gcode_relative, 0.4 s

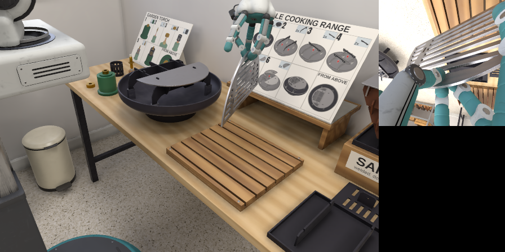R 549 -237 329, -36 -23 -90, 42 -91 7, 1, tips 0 -6 145, 89 -29 145, 6 7 147, -5 7 147, -89 -29 145. Base. Camera -51 -716 568, 54 65 -53, 77 -63 1

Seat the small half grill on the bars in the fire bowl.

G91 G1 X-0.2 Y0.5 Z-2.0 A0.0 B0.0 C0.0 S16.3
